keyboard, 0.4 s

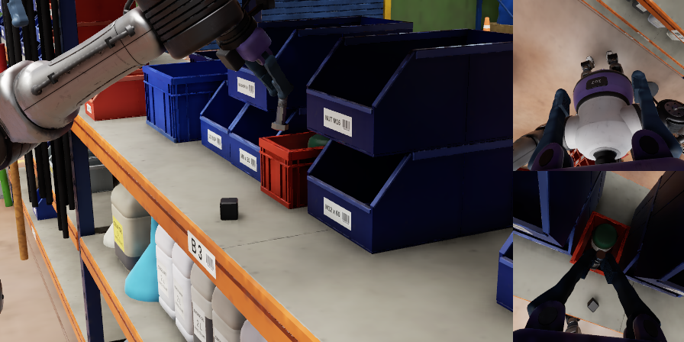R 32 210 1268, 53 76 37, 54 4 -84, 10. L -443 90 1305, 0 100 0, 93 0 -37, 100. Camera 405, -1 27 96, 100 2 0

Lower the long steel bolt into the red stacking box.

R> d16 f2 w14 i5 e2 j1 x10
